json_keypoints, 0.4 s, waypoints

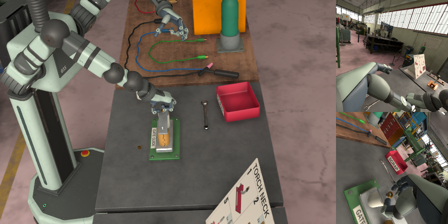R 574 -73 94, 0 0 -100, 75 67 0, 14, tips 14 21 91, 14 58 91, 5 37 62, -8 34 55. L 549 76 319, 11 -90 -43, -99 -12 1, 81, tips 13 11 103, 20 -89 104, 5 -89 105, -9 -33 56. Base. Camera 1237 -1260 1247, -36 67 -65, 91 41 -8
{"right": {"points": [574.6, -73.0, 214.1, 561.5, -83.8, 94.1, 586.7, -61.2, 94.1], "thumb": [14.0, 20.8, 90.5], "index": [14.4, 57.6, 91.1], "middle": [5.4, 36.9, 62.1], "ring": [-8.1, 34.2, 55.2]}, "left": {"points": [535.8, 184.0, 370.3, 498.7, 70.3, 319.2, 598.5, 82.7, 318.1], "thumb": [12.6, 10.6, 103.2], "index": [19.7, -88.9, 104.3], "middle": [5.3, -89.4, 105.3], "ring": [-8.7, -33.4, 55.9]}, "base": [0.0, 0.0, 0.000]}

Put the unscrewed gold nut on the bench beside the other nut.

{"right": {"points": [577.0, -72.7, 214.3, 568.4, -82.1, 94.3, 584.2, -62.1, 94.3], "thumb": [14.0, 25.7, 90.5], "index": [15.4, 50.1, 91.7], "middle": [5.4, 36.9, 62.2], "ring": [-8.2, 34.1, 55.3]}, "left": {"points": [536.5, 183.9, 370.1, 499.4, 70.2, 318.8, 599.2, 82.6, 317.9], "thumb": [12.6, 10.3, 103.3], "index": [19.2, -89.0, 104.3], "middle": [4.8, -89.5, 105.3], "ring": [-8.7, -33.3, 56.7]}, "base": [-0.2, -0.2, 0.000]}
